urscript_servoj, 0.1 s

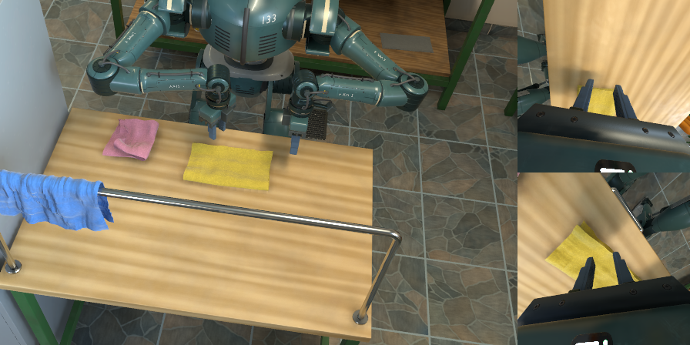R joints 82 26 -86 125 84 -94 39, 309 -49 882, 0 0 -100, -86 50 0, 33. L joints 77 54 -75 135 78 -97 -11, 347 178 907, 16 0 -99, 99 -1 16, 37. Torso joints 334. Base. Camera 1474 107 2210, -61 -1 -79, -11 99 7
servoj([1.4294, 0.4599, -1.5068, 2.1844, 1.4702, -1.6414, 0.6741]) # right
rq_move(178) # right
servoj([1.3375, 0.9392, -1.3049, 2.3639, 1.3668, -1.6891, -0.1990]) # left
rq_move(169) # left
set_torso([0.334])
set_base([0.000, 0.000, 0.0000])

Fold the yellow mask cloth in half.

servoj([1.4298, 0.3923, -1.5000, 2.1127, 1.4700, -1.6484, 0.8078]) # right
servoj([1.3422, 1.0263, -1.2799, 2.3316, 1.3516, -1.6564, -0.3174]) # left
rq_move(165) # left
set_base([0.000, 0.000, 0.0001])
